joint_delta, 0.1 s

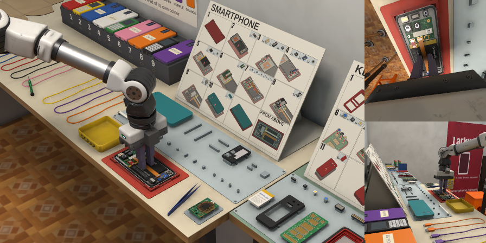R joints -40 104 107 115 85 70 34, 674 -106 27, 1 2 -100, 96 -28 0, 14. Torso joints 618. Camera -232 -897 949, 67 49 -56, 57 -82 -5

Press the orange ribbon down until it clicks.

R500501499501500500499500
